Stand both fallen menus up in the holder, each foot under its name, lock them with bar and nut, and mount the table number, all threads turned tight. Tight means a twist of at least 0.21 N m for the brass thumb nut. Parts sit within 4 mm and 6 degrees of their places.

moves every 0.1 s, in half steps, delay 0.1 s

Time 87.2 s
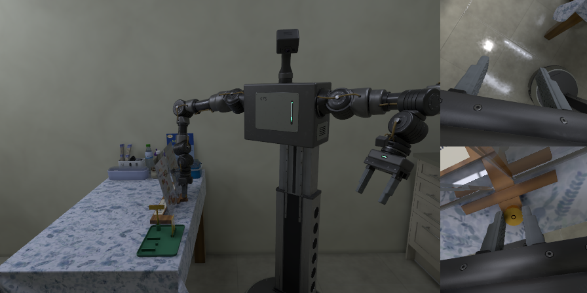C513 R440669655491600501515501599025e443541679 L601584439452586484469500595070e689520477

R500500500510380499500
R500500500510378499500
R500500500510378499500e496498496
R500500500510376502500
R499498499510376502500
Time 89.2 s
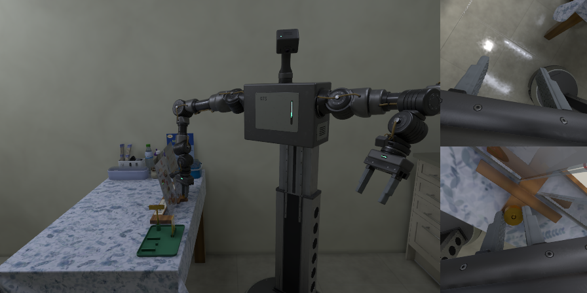C513 R440669655492600501436494576026e443541678 L601584439452586484469500595070e689520477

R500500500490624501500
R500500500490606501510
R500500500494530500508
R500500500503444500500
R500500500508390500500
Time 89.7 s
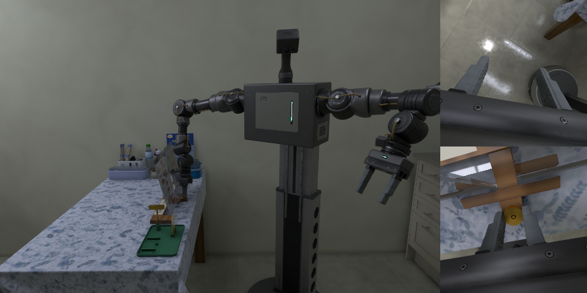C513 R440669655491600501503500600026e443541679 L601584439452586484469500595070e689520477

R500498500510380499500
R499498499510378499500e496496496
R499500499510376499500
R499500499510376499500
R501500501511378500500
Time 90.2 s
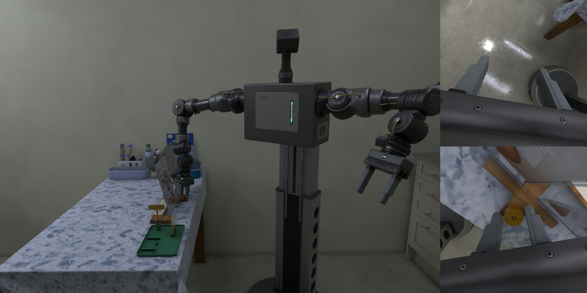C513 R439669655492600500413493549034e443540678 L601584439452586484469500595070e689520477

R501500501510378502500
R503500500510378502500
R500500500511376500500
R500500500510392499485
R500500500503470500500
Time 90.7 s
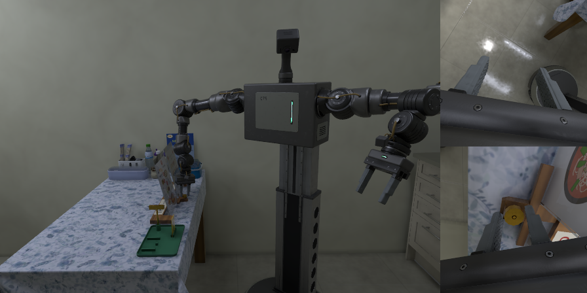C513 R440669655491600500414492450034e443541678 L601584439452586484469500595070e689520477

R500500500494556500500
R500500500490610501500
R500500500490622501500
R500500500490622501500
R500500500489622500490e496498496
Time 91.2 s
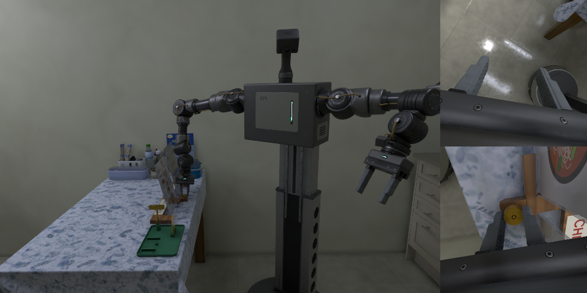C513 R440669655491600500400491504026e443541679 L601584439452586484469500595070e689520477

R500500500489622500500
R500500500489624500500
R500500500490622501500
R500500500489622500500
R500500500489624500500
